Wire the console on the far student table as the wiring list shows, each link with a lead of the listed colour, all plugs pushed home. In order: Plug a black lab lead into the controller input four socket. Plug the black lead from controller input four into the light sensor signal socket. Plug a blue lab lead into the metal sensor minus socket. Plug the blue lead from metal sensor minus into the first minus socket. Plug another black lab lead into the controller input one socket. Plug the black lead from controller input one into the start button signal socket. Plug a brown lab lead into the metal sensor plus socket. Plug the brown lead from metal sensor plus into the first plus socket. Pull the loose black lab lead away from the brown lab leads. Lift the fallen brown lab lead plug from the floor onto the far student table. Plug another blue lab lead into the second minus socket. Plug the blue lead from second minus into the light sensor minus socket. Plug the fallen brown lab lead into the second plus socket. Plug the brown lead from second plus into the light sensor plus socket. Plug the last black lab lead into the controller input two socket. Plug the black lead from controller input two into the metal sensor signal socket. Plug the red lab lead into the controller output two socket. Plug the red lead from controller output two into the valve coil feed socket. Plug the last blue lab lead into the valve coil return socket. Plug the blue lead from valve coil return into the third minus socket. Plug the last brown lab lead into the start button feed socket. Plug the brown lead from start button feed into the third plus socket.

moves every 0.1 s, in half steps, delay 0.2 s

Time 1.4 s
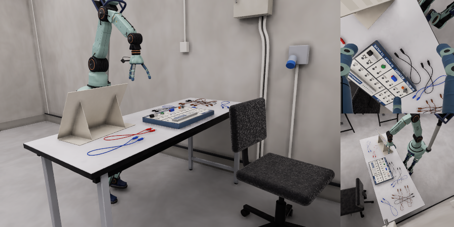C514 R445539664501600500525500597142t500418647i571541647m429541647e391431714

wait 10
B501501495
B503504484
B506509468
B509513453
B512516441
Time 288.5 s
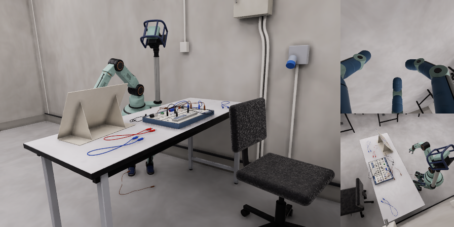C514 R326640713468591473433459439057t500441646i522512646m479513647e386521774

R559570528514508483500
R562574532514508485500
R562576532516508485500
R562578534516508485500
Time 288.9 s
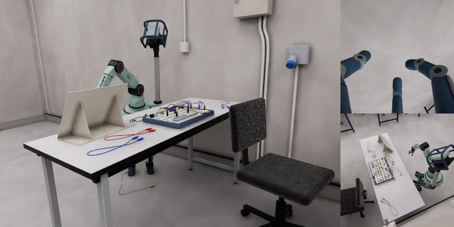C514 R335651717475595481427469439057t500441646i522512646m479513647e386524771

R562576534517510487500
R560576534517510489500
R559576537516508489500
R560576539516508489500
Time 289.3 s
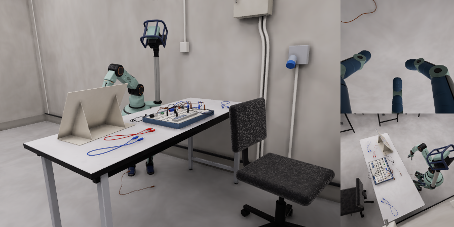C514 R349668724484599494421484441057t500441646i522512646m479513647e387533764

R560574539516508491500
R558574539514510492500
R556580535513510494500
R552584528511510495500
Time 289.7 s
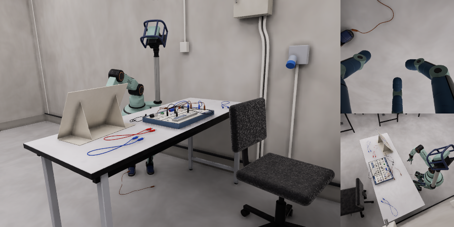C514 R360682731491599506417495445057t500441646i522512646m479513647e388543758

R549588519508508498500
R550592512506508498500
R548594508504508499500
R546594507502508499500
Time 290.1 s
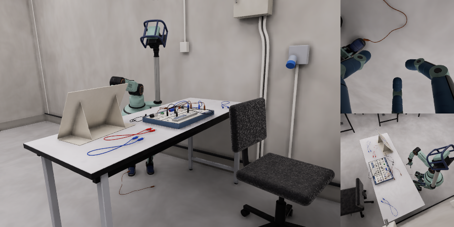C514 R374703739496599516413504452057t500441646i522512646m479513647e391559751

R546594507500506500500
R547592509498506501500
R550590512
R553588516500502500500
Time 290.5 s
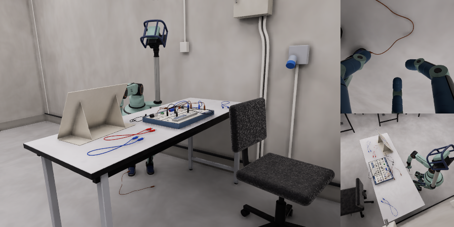C514 R384723741497598519410506457057t500441646i522512646m479513647e396578747

R553588517499500498500
R553588516
R555586511496498499500
R559586509493498498500
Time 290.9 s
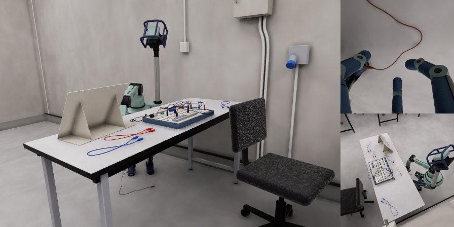C514 R396743744498598519409506459057t500441646i522512646m479513647e404597747

R562584511493498498500
R566580512493496498500
R573570514494496495500
R579562518494498495500
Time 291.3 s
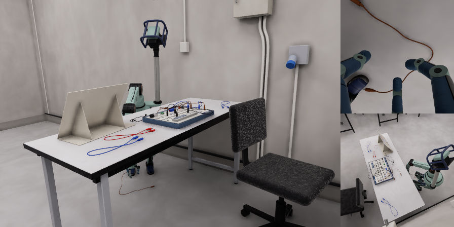C514 R408762746498599517410506457057t500441646i522512646m479513647e413615751

R575550519494500495500
R570538517497502497500
R556526513497504497500
R543518512
